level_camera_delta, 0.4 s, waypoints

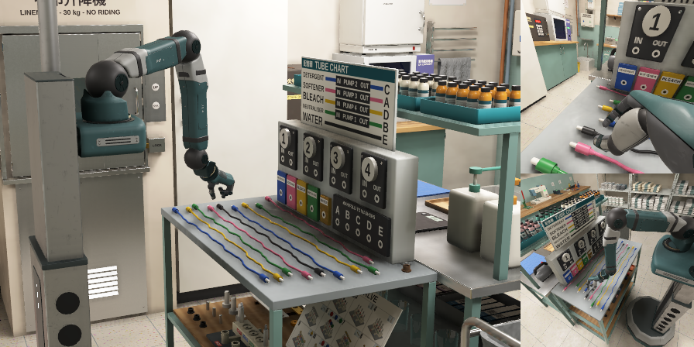R -143 647 2503, -19 84 51, 94 0 35, 10, tips 15 29 124, 15 64 125, 6 44 74. Camera 707, 0 22 98, 100 0 0

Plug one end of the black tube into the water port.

R507543535500498499501t500500500i500501500m500500500
